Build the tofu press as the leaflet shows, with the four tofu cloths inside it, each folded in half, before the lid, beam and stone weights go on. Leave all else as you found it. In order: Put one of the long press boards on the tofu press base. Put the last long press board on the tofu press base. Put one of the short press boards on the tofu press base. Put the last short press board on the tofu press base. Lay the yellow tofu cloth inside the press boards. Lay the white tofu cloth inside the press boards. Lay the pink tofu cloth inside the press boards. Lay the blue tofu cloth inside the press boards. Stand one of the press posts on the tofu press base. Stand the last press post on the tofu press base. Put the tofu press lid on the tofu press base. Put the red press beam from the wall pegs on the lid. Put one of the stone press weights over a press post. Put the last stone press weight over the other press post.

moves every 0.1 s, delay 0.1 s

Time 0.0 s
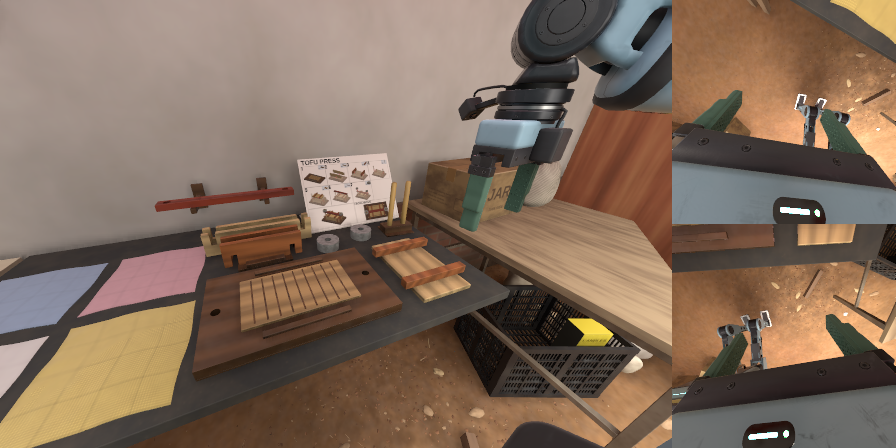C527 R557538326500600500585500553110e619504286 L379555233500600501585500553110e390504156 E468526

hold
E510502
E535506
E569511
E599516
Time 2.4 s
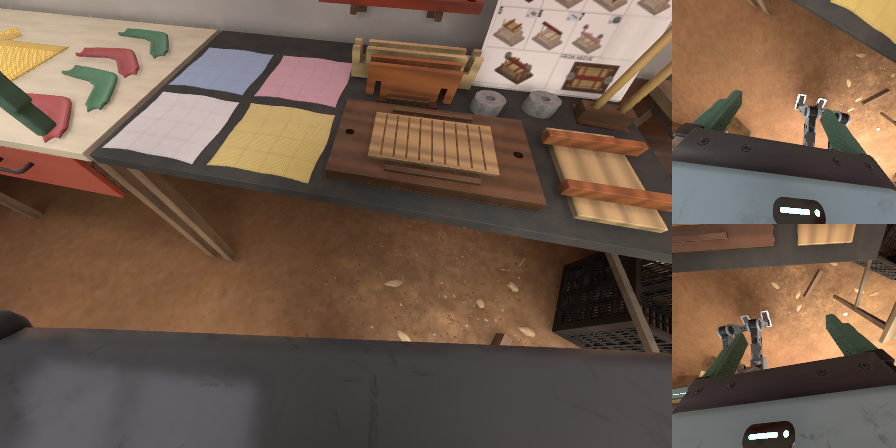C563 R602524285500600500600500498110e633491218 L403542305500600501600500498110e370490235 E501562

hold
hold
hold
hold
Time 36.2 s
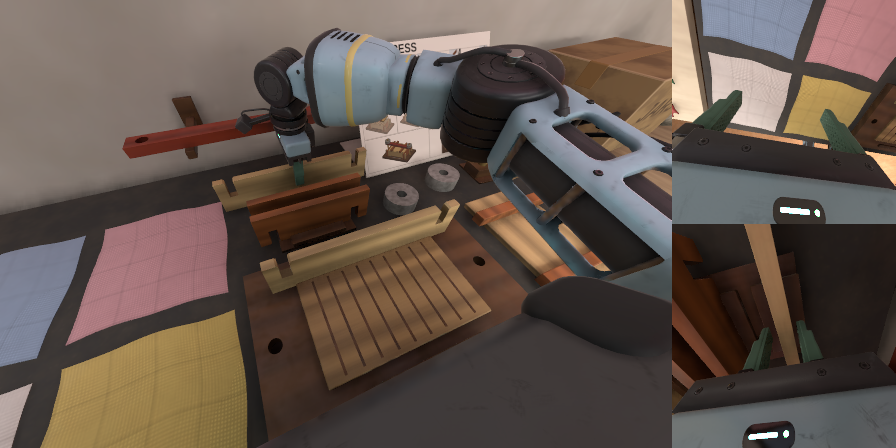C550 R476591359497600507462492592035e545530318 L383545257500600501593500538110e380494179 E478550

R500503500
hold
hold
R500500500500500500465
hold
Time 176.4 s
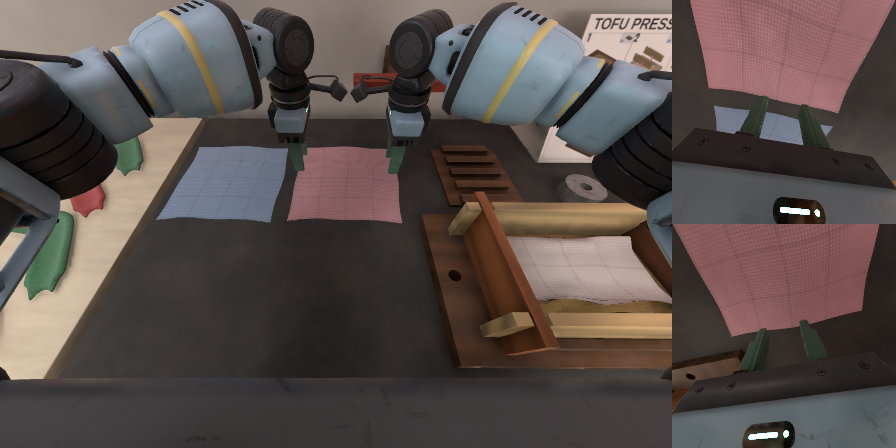C555 R530589350500600498503502600044e583535295 L480588353500600499496499400044e429533296 E500555

R500521501 L500521502
R500519501 L500519502
R500515501 L500514501
R500510501 L500510500
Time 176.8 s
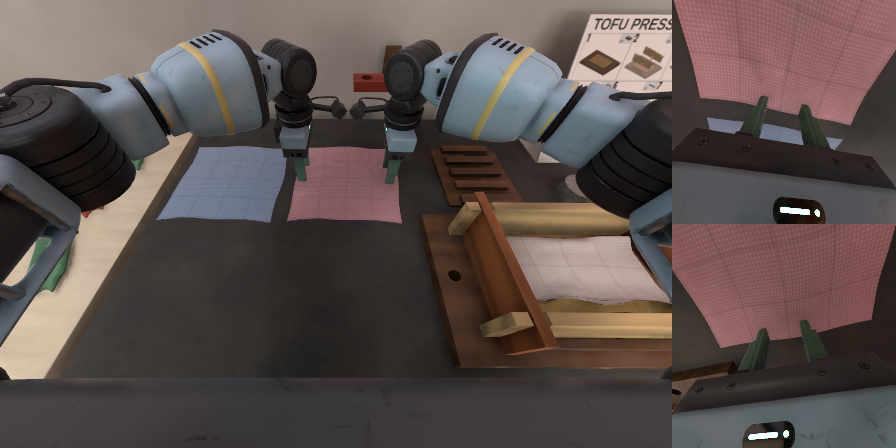C555 R530598351500600498503502600044e583540295 L481597354500600500496500400044e430538296 E500555

R500508500 L500508500
R500508500 L500508500
R501508500 L500508500
R500507500 L500507500
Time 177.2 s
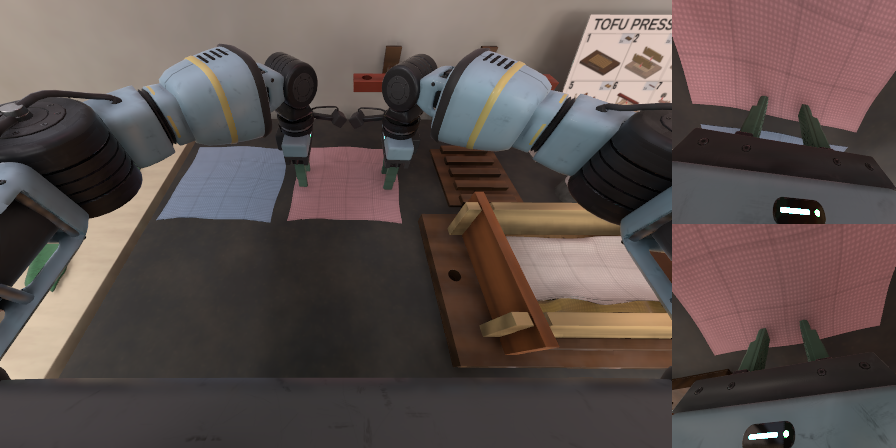C555 R530602351500600499503501600044e582542295 L481601354500600500496500400044e430541296 E500555

R500504500
L500504500
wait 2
R500504500
R500504500500500500493 L500504500499500500493
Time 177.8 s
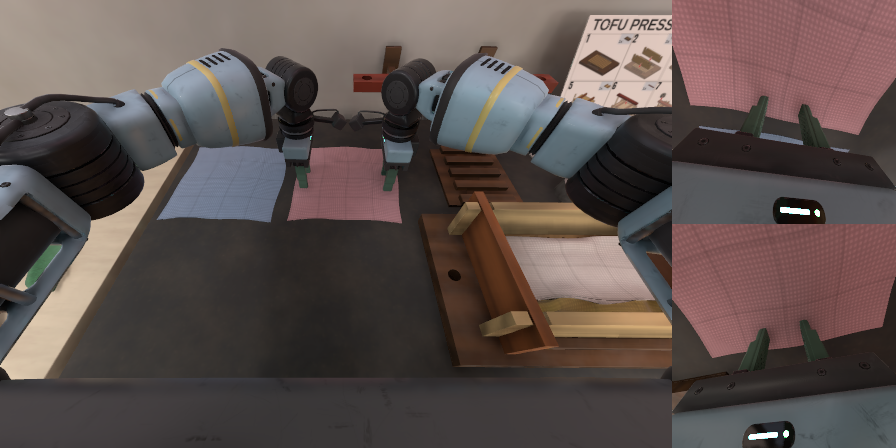C555 R530603351500600499503501600044e582543295 L481602355500600501496501400044e430541297 E500555

hold
L500504499499500500497
hold
hold
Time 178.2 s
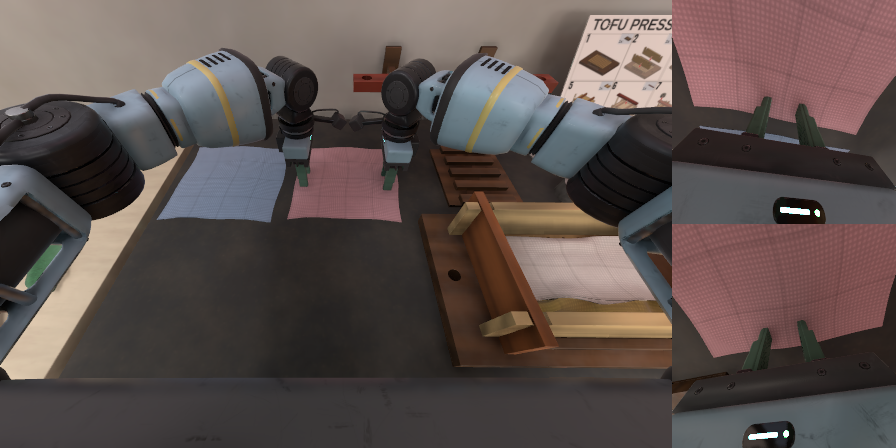C555 R530603351500600499503501600038e582543295 L481602355500600501496501400035e430541297 E500555

R500505500500500500490 L500504499499500499493
hold
L500504499499500500500
hold
hold
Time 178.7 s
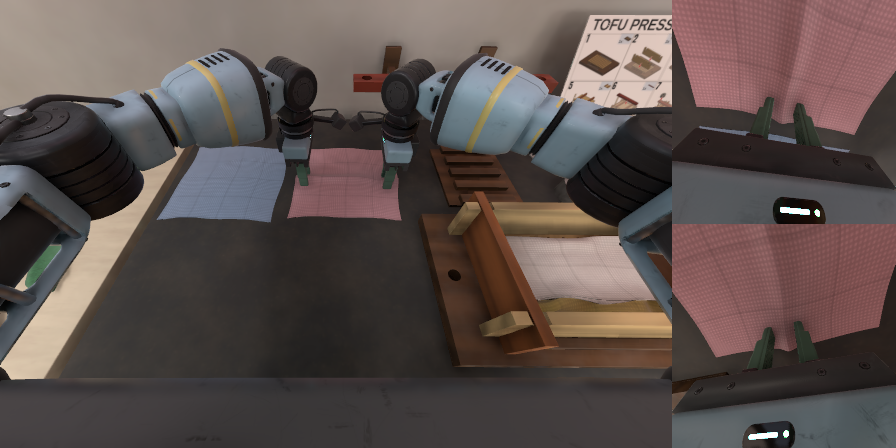C555 R530603351500600500503500600029e583543295 L481602355501600501496501400029e430541297 E500555

R500505500499501500492 L500504499499500500491
hold
R501505500500500500500
hold
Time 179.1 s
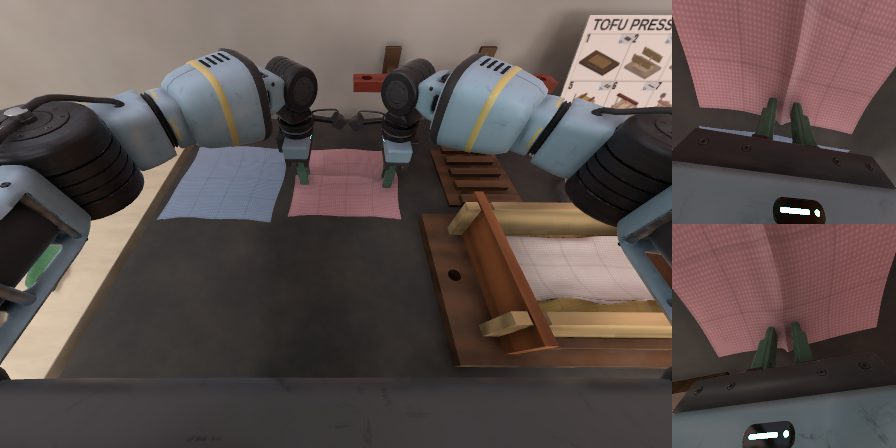C555 R530603351500600499504501600022e582543295 L481602355501600501496501400021e430541297 E500555

R501505500500500500492 L500504499499500500493
hold
L500504500499500500497
hold
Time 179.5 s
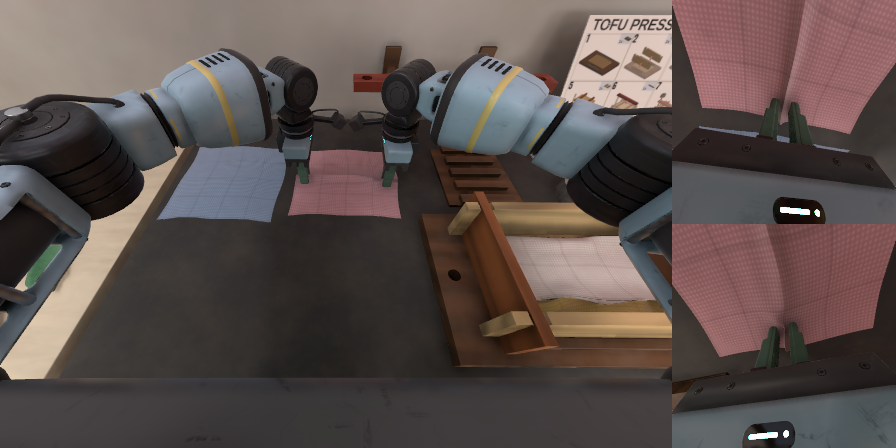C555 R530603351500600500503500600015e583543295 L481602355501600501496501400012e430541297 E500555

hold
R501505501499500500493 L500504499500500500494
R501505501499500500493 L500504499500500500494
L499504500499500500500
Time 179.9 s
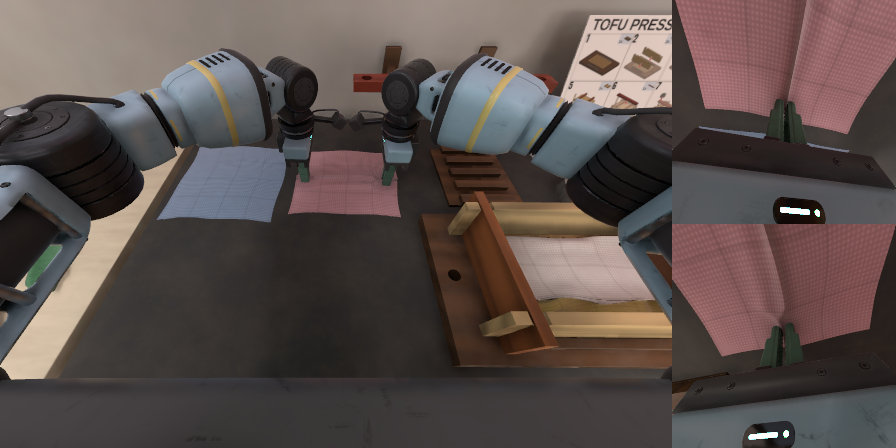C555 R530603351499600499503501600007e582543295 L481602355501600501496501400004e430541297 E500555

hold
hold
L499504500499500500495
hold
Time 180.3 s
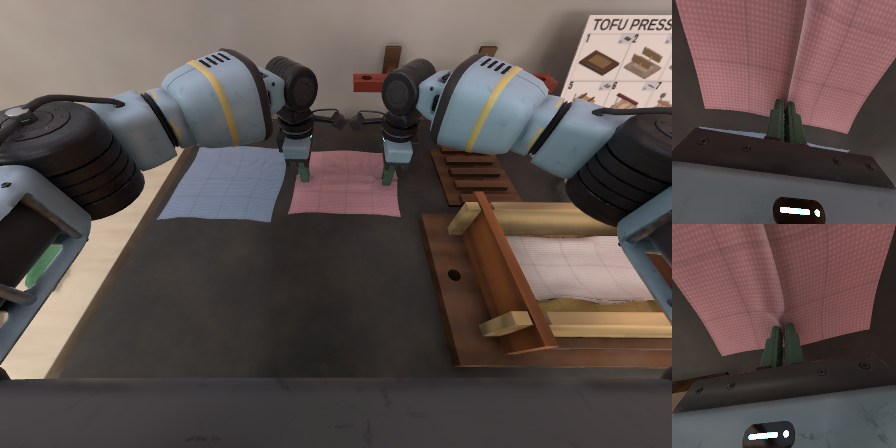C555 R530603351499600499503501600007e582543295 L481602355501600501496501400003e430542297 E500555

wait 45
R501501500 L499501499
R501498500 L499498499
R501495500500500500495 L499495500
R500493500 L500492500
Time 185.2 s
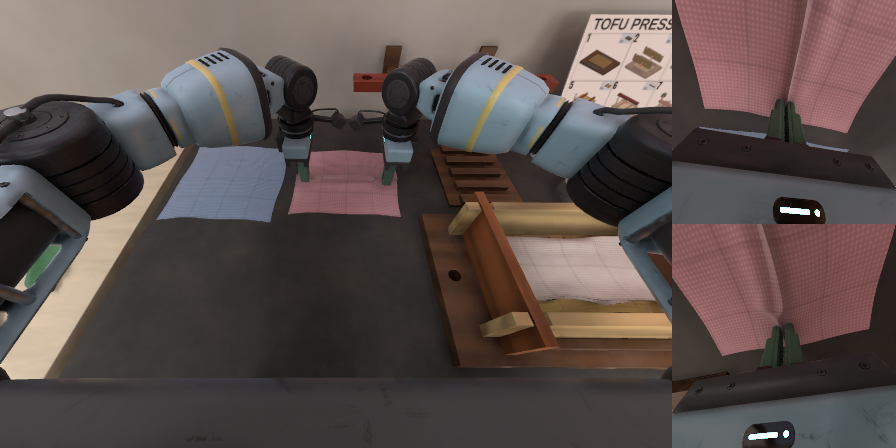C555 R530603351500600499503501600006e583543295 L481602354501600500496500400002e430541296 E500555

R500492500 L500492500
R500492500 L499493500
R500490500 L499491500
R500489500 L499489500e499490500
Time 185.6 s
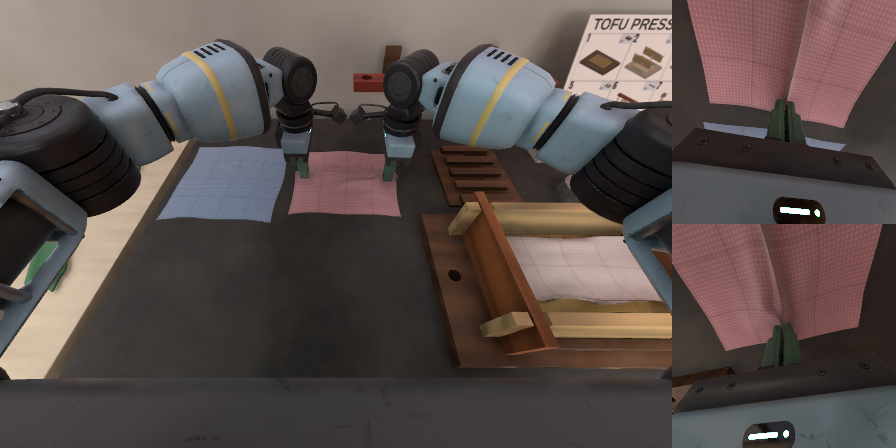C555 R530599351499600499503501600003e583541295 L481599354501600500496500400002e430540296 E500555

R501485500e501489500 L499485500
R501481499 L500481499
R500477499 L500478499
R500478499 L499478499
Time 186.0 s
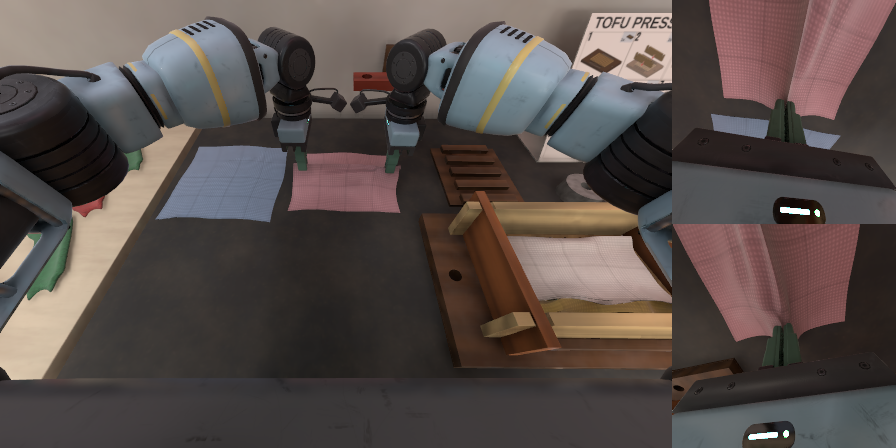C555 R530592351499600499503501600003e583537295 L481591354501600500496500400002e429535296 E500555

R500479500 L499478499
R500479500 L499479499
R500478499 L499479499
R500479498 L499479498
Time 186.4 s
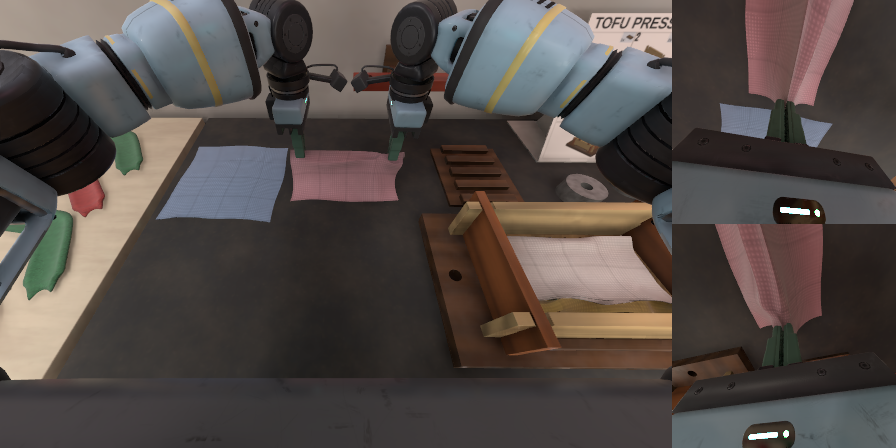C555 R530583351499600499503501600003e583532295 L480582354501600500496500400002e429531296 E500555

R500479497 L499480497
R500479496e499486499 L499479496
R499478494 L499478493
R499477491 L498477491
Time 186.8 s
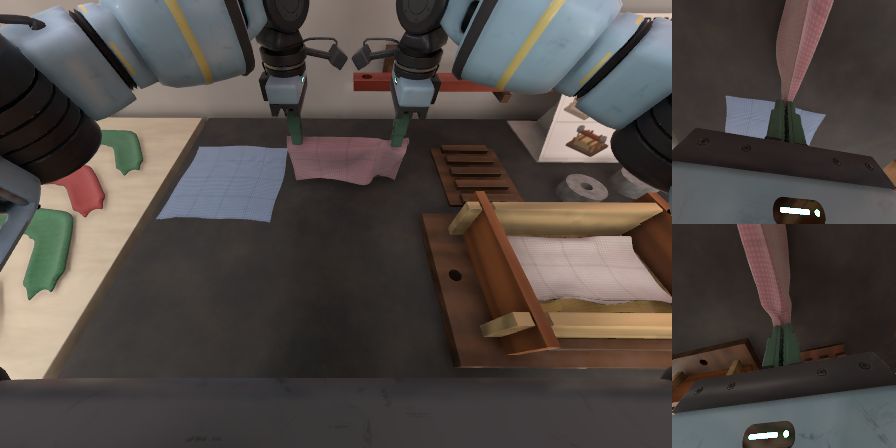C555 R530574350499600499503501600003e583528294 L480573352501600500496500400002e429526295 E500555

R499478489 L498478489
R499477488500499500500 L498478488500499500500e492485496
R499478487 L498478487
R499478487 L497478486
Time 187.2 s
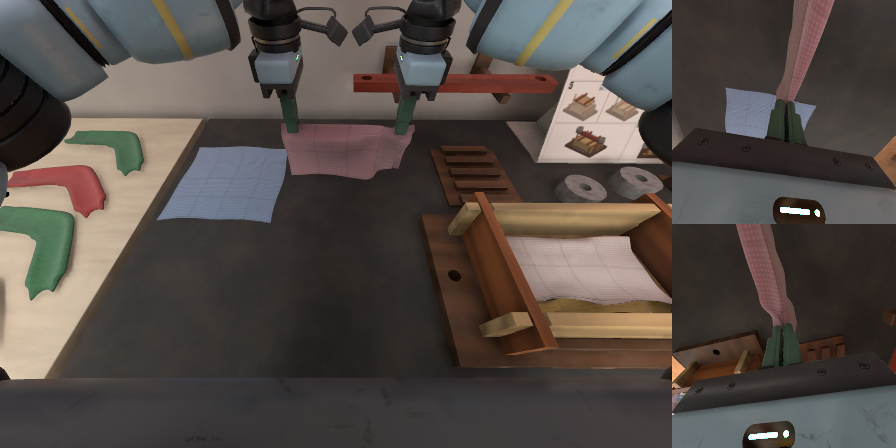C555 R529564345499600499502501600003e584523293 L480563348501600500496500400002e425521294 E500555

R498478487e502484496 L497477486500499501500
R498478487e502486496 L498477487
R499477487500499499500e501486496 L498478486
R499478487e501484495 L498478487
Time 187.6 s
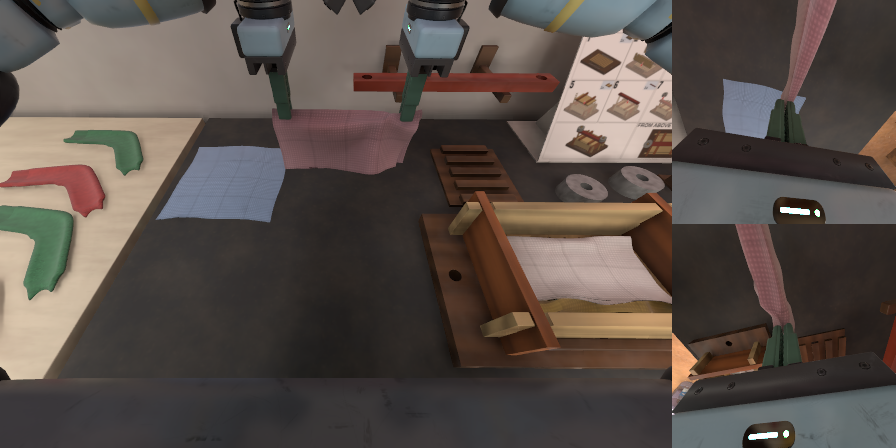C555 R528554339499600499502501600003e586518291 L479553342500600500498500400002e422515292 E500555

R499478488e501480493 L498479487
R499479489e501482493 L498479488500499500500
R499483491 L498484490
R499489493499499500500 L498488493
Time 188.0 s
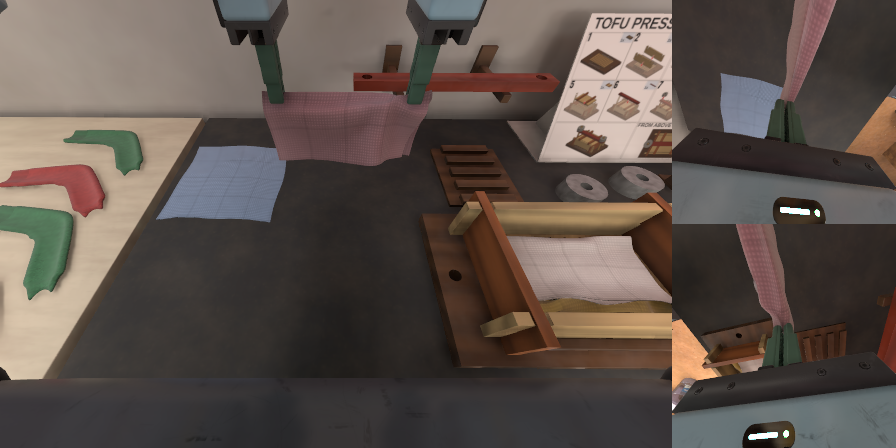C555 R528544334500600500501500600003e586510289 L478544336501600500498500400002e420510290 E500555

R500495497 L499495497
R500499499500500500500
R500500500
hold
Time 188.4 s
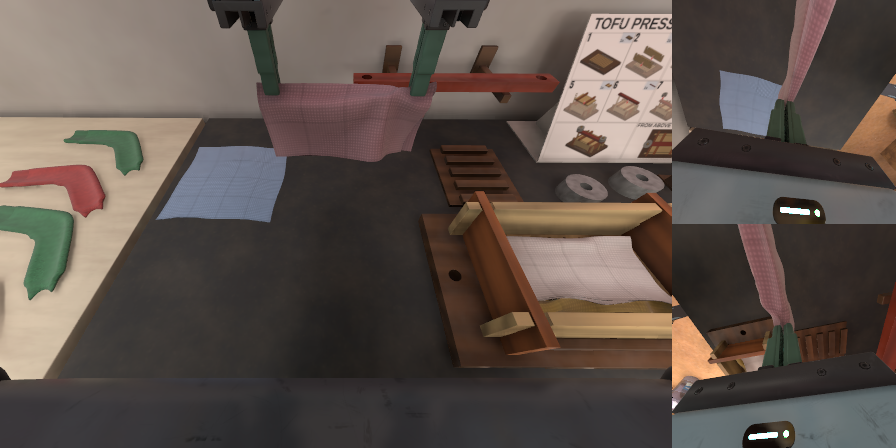C555 R528541332500600499500501600003e586509288 L478541334501600500499500400002e419509289 E500555

hold
hold
B500499500
B499496500
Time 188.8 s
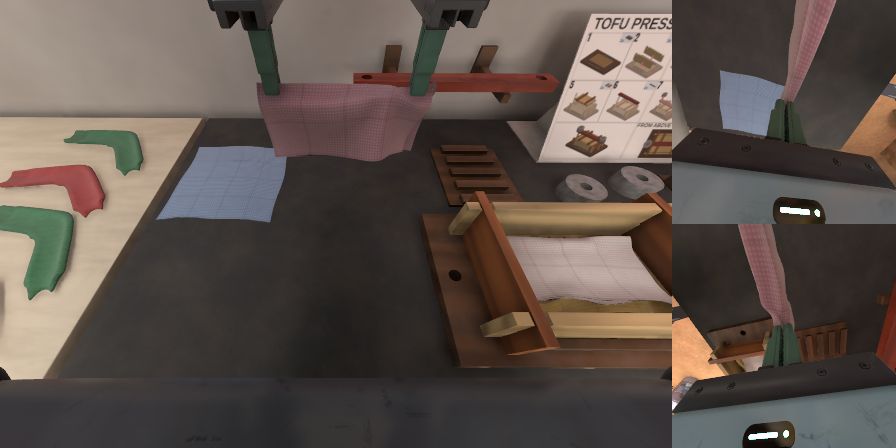C555 R528541332500600499500501600003e586509288 L478541334501600500499500400002e419509289 E500555

B499492500
B499489500
B498486500
B497483500
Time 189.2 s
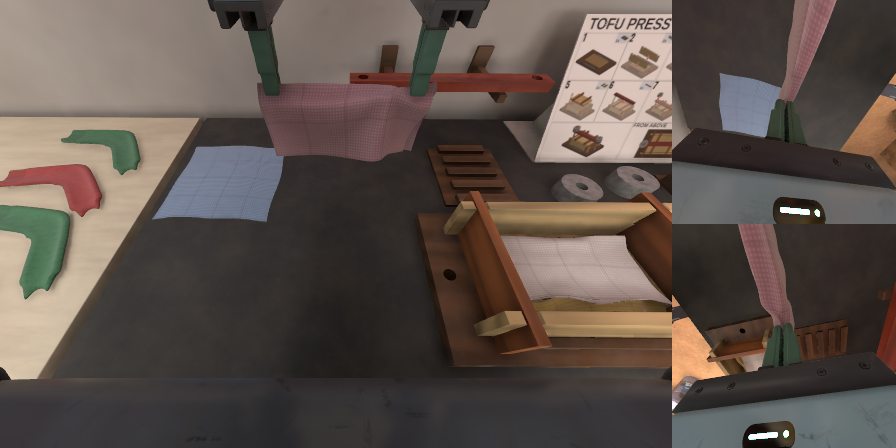C555 R528541332500600499500501600003e586509288 L478541334501600500499500400002e419509289 E500555

B497479500
B497476500
B497474500
L500500500 B496472499
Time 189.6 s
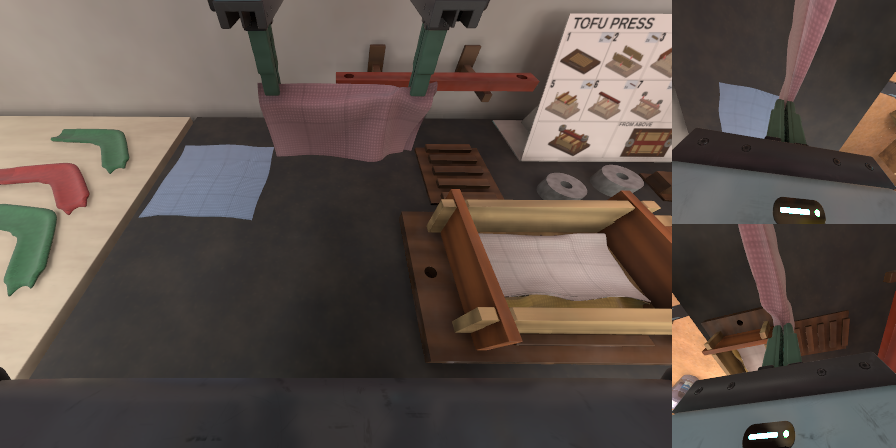C555 R528541332500600499500501600003e586509288 L478541334501600500499500400002e419509289 E500555

B496469499
B495467500
B495465500
B495464500
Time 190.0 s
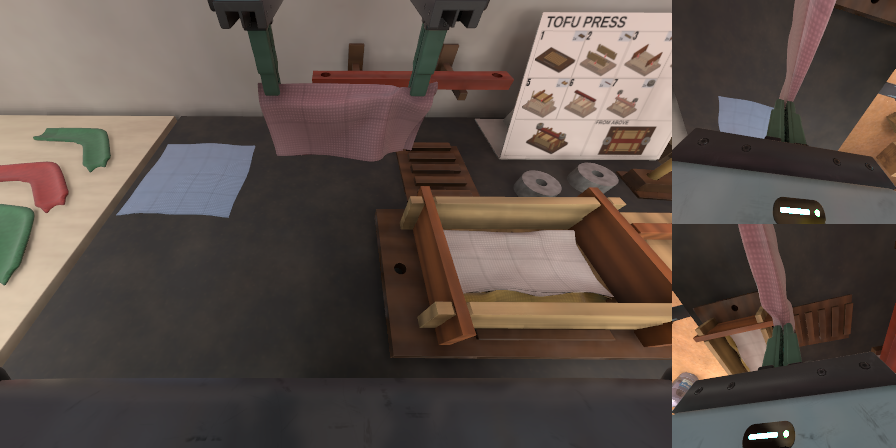C555 R528541332500600499500501600003e586509288 L478541334501600500499500400002e419509289 E500555

B495463500
B495462500
B495461500
B495461499
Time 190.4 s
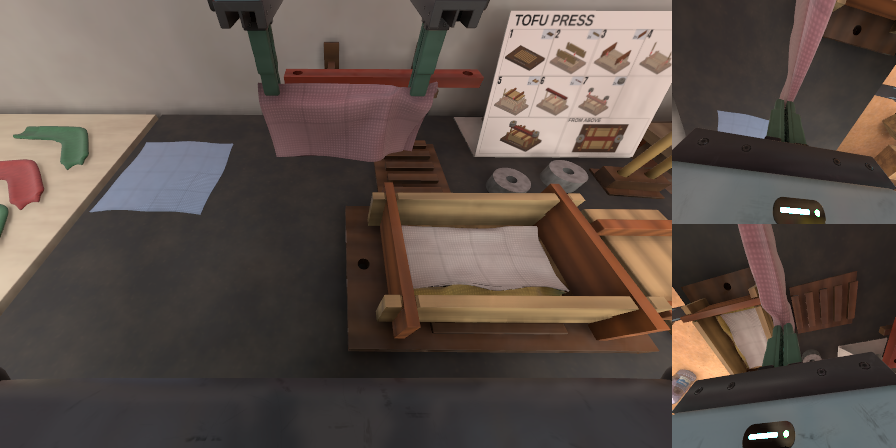C555 R528541332500600499500501600003e586509288 L478541334501600500499500400002e419509289 E500555

B495462499
B494462500
B494463500
B495463500
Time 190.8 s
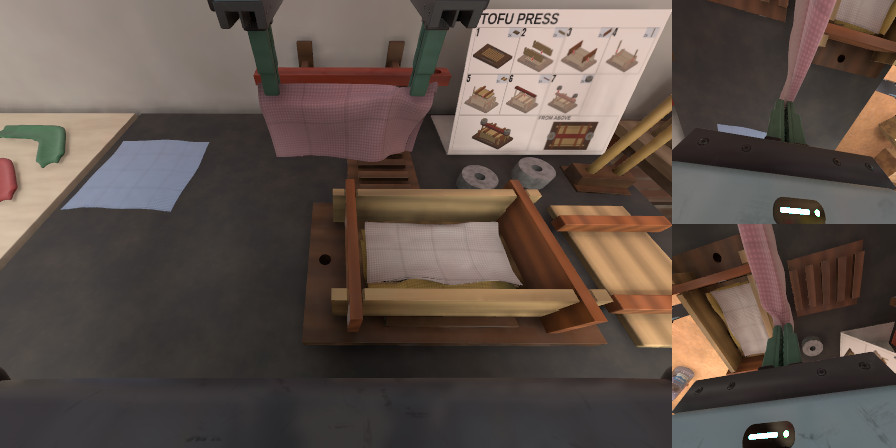C555 R528541332500600499500501600003e586509288 L478541334501600500499500400002e419509289 E500555

B496465500
B496466500
B496468500
B496471500
